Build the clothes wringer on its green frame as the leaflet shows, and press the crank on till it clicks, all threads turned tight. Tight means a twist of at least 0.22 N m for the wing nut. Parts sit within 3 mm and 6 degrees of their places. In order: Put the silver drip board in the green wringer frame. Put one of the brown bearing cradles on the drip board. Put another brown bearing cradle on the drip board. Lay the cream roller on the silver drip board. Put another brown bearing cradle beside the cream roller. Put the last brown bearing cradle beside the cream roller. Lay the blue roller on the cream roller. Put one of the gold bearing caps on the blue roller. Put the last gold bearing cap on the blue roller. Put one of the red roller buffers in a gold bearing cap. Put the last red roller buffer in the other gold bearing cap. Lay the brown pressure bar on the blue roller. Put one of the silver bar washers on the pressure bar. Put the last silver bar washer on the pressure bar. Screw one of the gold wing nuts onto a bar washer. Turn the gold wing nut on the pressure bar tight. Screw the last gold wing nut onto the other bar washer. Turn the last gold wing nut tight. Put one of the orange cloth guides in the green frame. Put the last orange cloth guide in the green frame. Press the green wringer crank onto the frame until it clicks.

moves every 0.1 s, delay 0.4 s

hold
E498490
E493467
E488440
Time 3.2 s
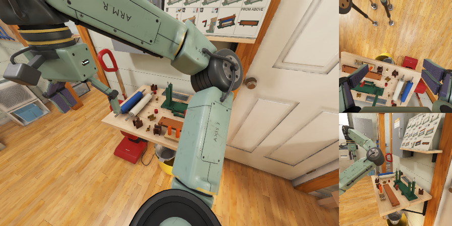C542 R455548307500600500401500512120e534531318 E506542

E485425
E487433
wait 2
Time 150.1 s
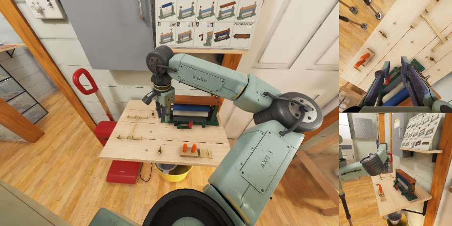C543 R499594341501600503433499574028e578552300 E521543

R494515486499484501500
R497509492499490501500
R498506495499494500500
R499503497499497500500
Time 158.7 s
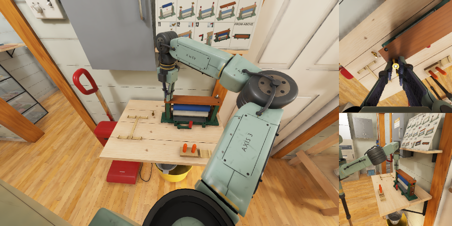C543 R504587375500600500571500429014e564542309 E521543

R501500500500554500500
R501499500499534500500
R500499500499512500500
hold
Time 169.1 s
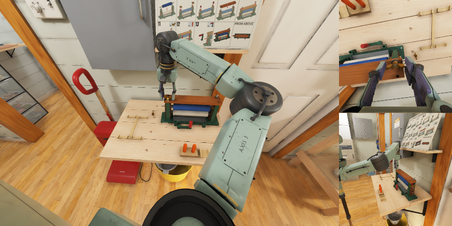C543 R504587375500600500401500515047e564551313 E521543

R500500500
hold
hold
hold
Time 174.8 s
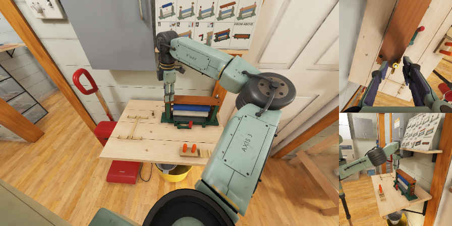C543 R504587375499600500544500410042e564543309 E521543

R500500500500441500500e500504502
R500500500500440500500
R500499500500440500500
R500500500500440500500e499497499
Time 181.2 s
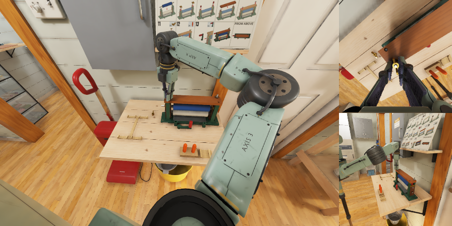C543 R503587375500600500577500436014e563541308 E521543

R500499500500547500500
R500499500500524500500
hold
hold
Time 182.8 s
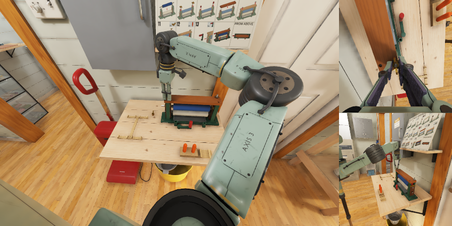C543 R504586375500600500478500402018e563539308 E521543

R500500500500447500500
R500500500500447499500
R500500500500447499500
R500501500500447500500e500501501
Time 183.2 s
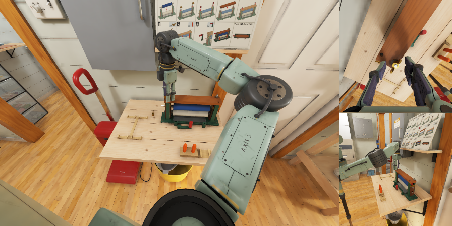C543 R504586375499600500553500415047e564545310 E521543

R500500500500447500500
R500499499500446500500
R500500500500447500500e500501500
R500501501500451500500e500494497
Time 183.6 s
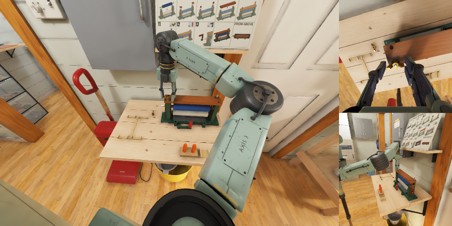C543 R504586375500600500594500467047e564550313 E521543

R500500500500468500500
R500499499500487500500
hold
hold
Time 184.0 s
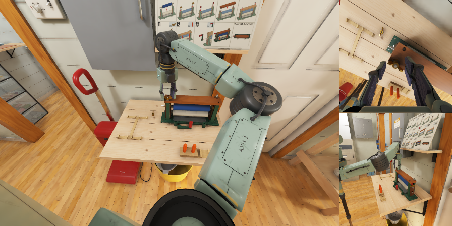C543 R504587375500600500586500551047e564551313 E521543

hold
hold
R500501500
hold
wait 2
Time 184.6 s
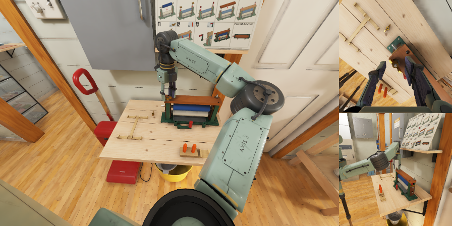C543 R504586375500600500574500567047e564550312 E521543

R500500500500500500465
hold
hold
hold
hold
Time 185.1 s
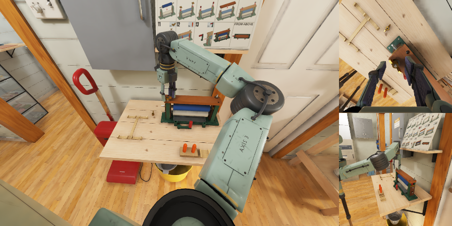C543 R504587375500600500575500567047e564550312 E521543

hold
hold
hold
R500500501500512500500
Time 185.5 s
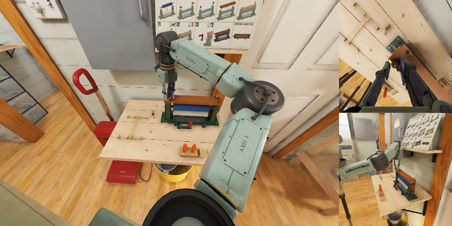C543 R504587375500600500575500567021e564550312 E521543

R500500501500532500500
R500500501500547500500
R501500501500552500500
R501500501500553500500
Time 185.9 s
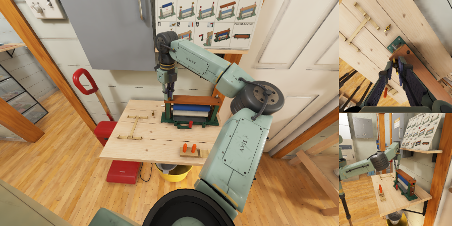C543 R504587375500600500576500565014e564550312 E521543

R501500501500553499500
R501500501500545499500
R501500501500532499500
R501499500500523500500
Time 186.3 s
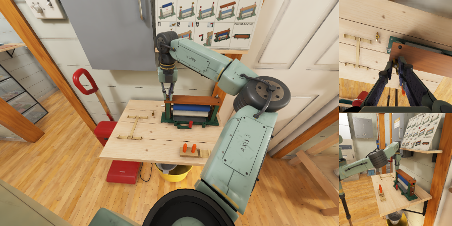C543 R504587375499600500600501505014e564546311 E521543

R501499500501520500500e500499500
R501499500500518499500e502508503
R501499500500518499500
R501500500500519500500
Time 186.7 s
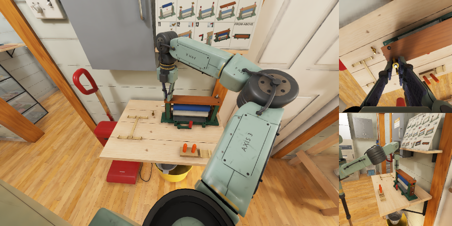C543 R504587375500600500589500453014e563541309 E521543

R501500500500519500500e500498499
R501500500500518500500
R500500500500518500497
R500500500500519500500e499498500
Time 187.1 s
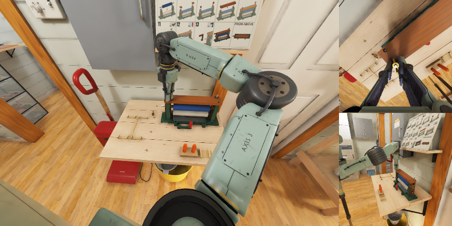C543 R504587375500600500570500428014e564542309 E521543

R500500500500519499500e500505503
R500500501500517499500
R499500501500512500505e499503502
R499500501500508500500
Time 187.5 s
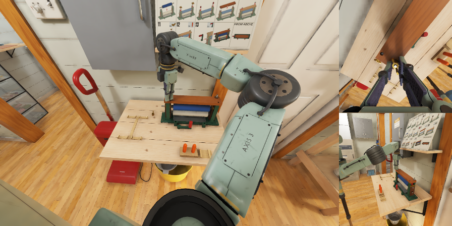C543 R504587375499600500548501412016e564541308 E521543

R499500501500507500500
R500500500500499500500
hold
hold
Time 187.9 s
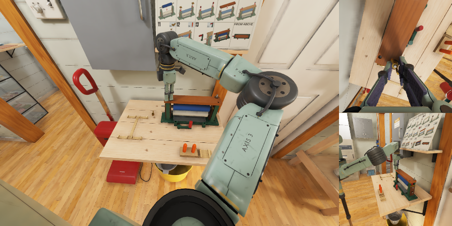C543 R504587375500600500531500405016e564542309 E521543

hold
hold
R500500500500500500513
hold
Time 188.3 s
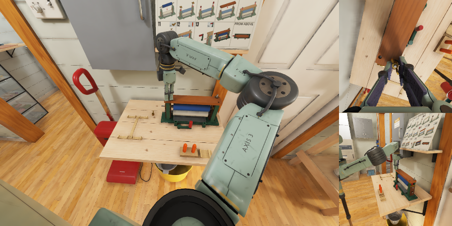C543 R504587375500600501530501405016e564542309 E521543

hold
hold
hold
hold
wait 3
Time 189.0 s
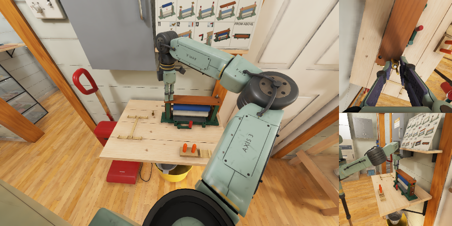C543 R504587375500600501530501405025e564542309 E521543

hold
R500493500500499500487
R499486499501497500500
R496483495503491499500
R493484489505484499500
R486488483508477498500
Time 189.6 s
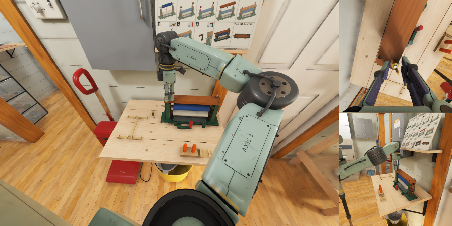C543 R504587375500600501530500405029e564542309 E521543

R480493480510471496500
R475504482511467495500
R473517488511467494500e503512505
R472531497511467492500e500530518
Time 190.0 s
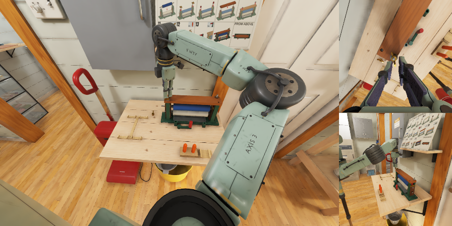C543 R502580372501600506546505411016e564539307 E521543

R471541507511468491500e496533522
R473548517511471492500e492528520
R478550524510475492500e491523517
R484546526508481493500
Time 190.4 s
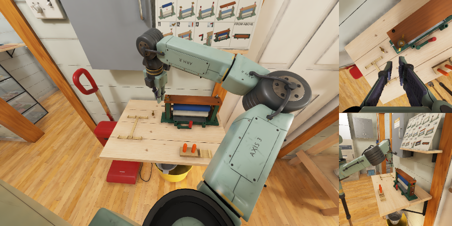C543 R491583365503597524582512444016e566540306 E521543

R488541525507485494500
R494529520505490496500
R498518515503494498500
R500511510
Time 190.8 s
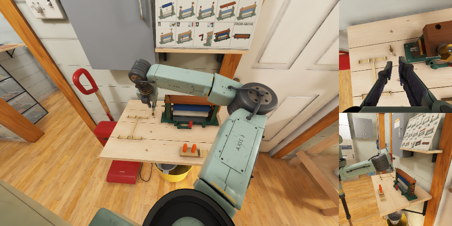C543 R481603373502592538598505482016e563552314 E521543

R500507507501499499500
R500505504501499499500
R500503502
R501501501
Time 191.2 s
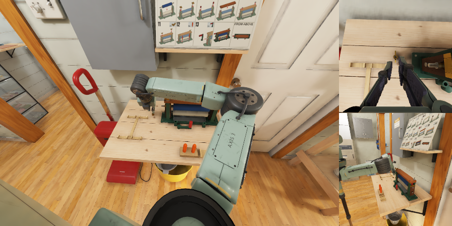C543 R478614381502590544600500495016e560558318 E521543

hold
hold
hold
R500509502
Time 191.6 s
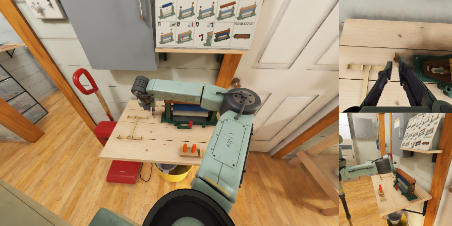C543 R478616382502589545600499496016e560559319 E521543

R500517505
R500522507500500501500
R501521506
R501517504
R500511503
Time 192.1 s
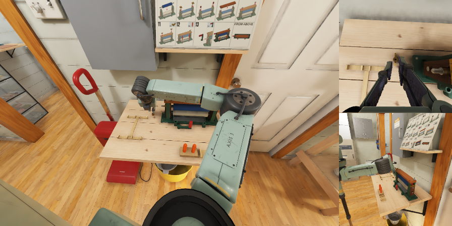C543 R478616382502589545600500496016e560560319 E521543

R500506502
R500503501
hold
R500501500
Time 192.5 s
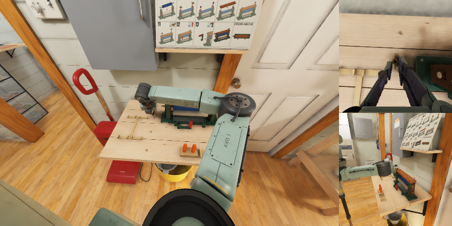C543 R478626385501589545600500496016e560565320 E521543

R500500500500500500484
R500500500
hold
hold
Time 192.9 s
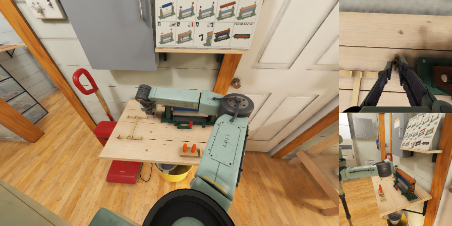C543 R478628386501589545600500496016e560565321 E521543

hold
hold
hold
hold
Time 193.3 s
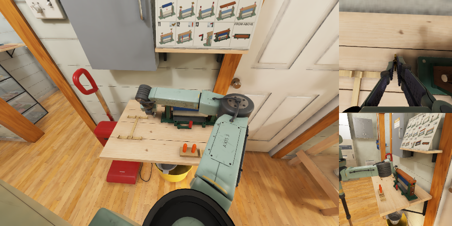C543 R478628386501589545600500496004e560566321 E521543

hold
hold
R501489498
R503477494
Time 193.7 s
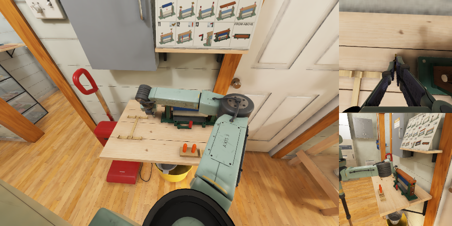C543 R478628386501589545600500496003e560566321 E521543

R510466482
R518461469
R525460460
R531461456
R535465457
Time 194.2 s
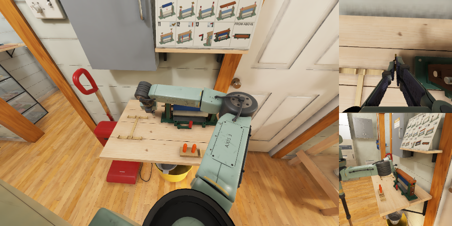C543 R479621384501589545600501496003e560563320 E521543

R539468459
R545470462e536497450
R550473466e535505447
R555476474498503500500e531508447
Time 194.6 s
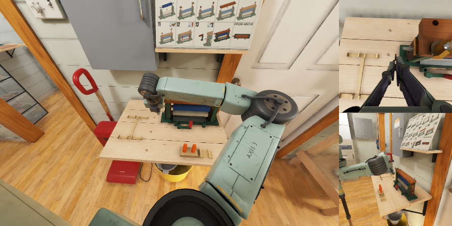C543 R490605367501589546600501496003e572554307 E521543

R560478483497505500500e524508450
R562481495496506499500e518509459
R564483506496507499500
R564485518496508500500
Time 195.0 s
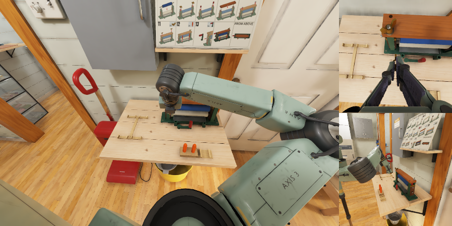C543 R510592351501589546600501496003e587552286 E521543

R560486526498509500500
R558487535500509499500
R552488539501509498500
R547490542502508498500
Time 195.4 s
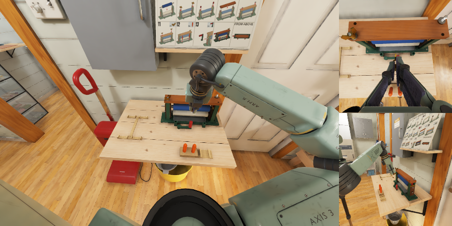C543 R532585349505591541599500488003e595556268 E521543

R540491540504508498500
R529494532505507499500
R518497523504505499500
R510501514503503499500
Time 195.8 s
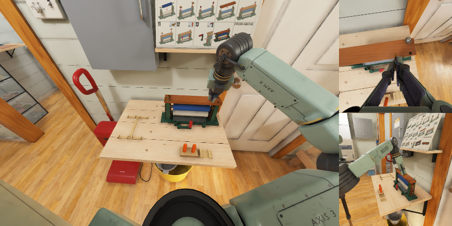C543 R559579364510592538597500475003e595556267 E521543

R504505506
R501506501
R500504500
hold
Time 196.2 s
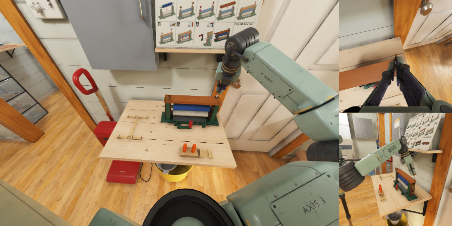C543 R570577375514590541594500467003e593554272 E521543

hold
hold
hold
hold
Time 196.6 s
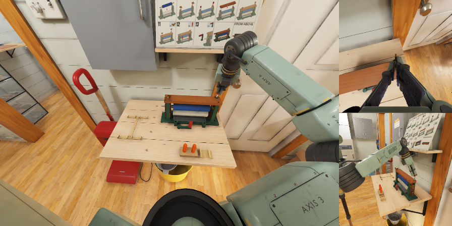C543 R571579377515589542594500466003e594555272 E521543

R500502501
R500504501
R500505501
R500505500
R500506500
R500507500
R500507500
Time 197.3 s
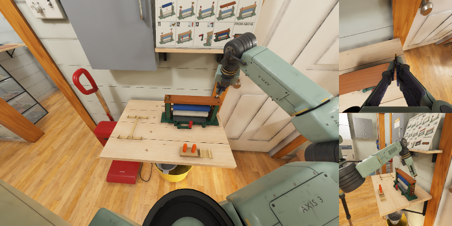C543 R571580377515589542594500466003e594556272 E521543

R500506500
R500505500
R500503500
hold
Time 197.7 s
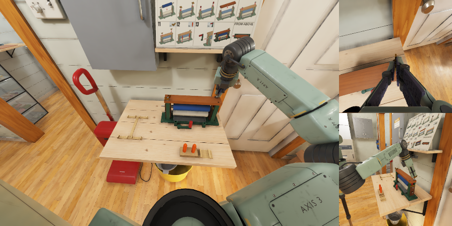C543 R571583377515589542594500466003e594557272 E521543

hold
R500501500500500500540
R500501500500500500540
R500501500500500500540
R500500500500500501535
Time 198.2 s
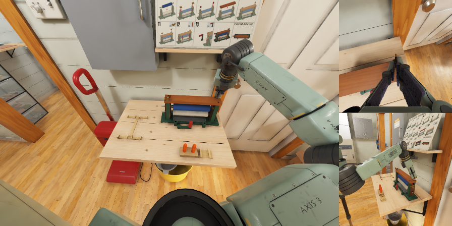C543 R571584377516589542594500466003e595558272 E521543

R500500500
hold
hold
hold
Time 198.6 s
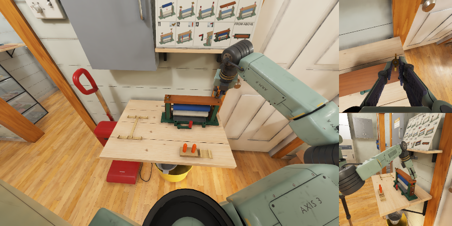C543 R571585377516589542594500466021e595558272 E521543

R501501502496500502500
R502503504488500505500
R502505506481500508500
R502506507479500509500
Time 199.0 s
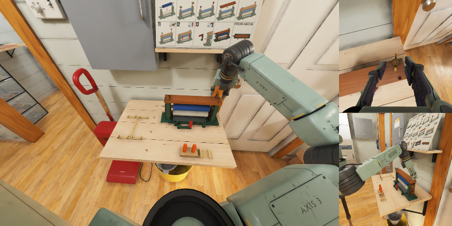C543 R571585377515589542594500466047e595558272 E521543

R502504505483488505500
R501502502491466498500e492504517
R500500500498451493500
R500500500500446492500e500495497
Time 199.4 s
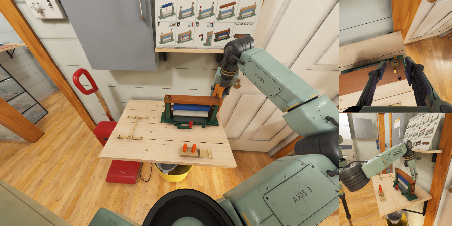C543 R571585378510594532594501466047e591557279 E521543

R500500500500445492500
R500499500500445492500
R500500500499445492500
R500500500499445492500
